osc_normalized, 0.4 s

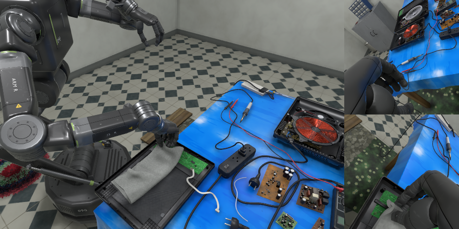R 454 -317 44, -4 -4 -100, 71 70 -5, 3, tips 15 35 126, 21 53 126, 4 52 127, -13 47 122, -28 49 109. L 436 -23 325, 16 -7 -98, -93 33 -17, 28, tips 15 -25 124, 21 -68 125, 4 -68 125, -12 -69 122, -28 -71 109. Camera 428 -914 667, 8 77 -63, 99 -10 0

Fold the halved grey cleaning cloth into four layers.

[0.008, -0.002, 0.007, 0.000, 0.000, 0.000, 1.00, 0.000, 0.000, 0.000, 0.000, 0.000, 0.000, 0.000, 0.000, 0.000, 0.000, 0.000, 0.000, 0.000, 0.000, 0.000, 0.000, 0.000, 0.000, 0.000, 0.000, 0.000, 0.41, 0.000, 0.000, 0.000, 0.000, 0.000, 0.000, 0.000, 0.000, 0.000, 0.000, 0.000, 0.000, 0.000, 0.000, 0.000]
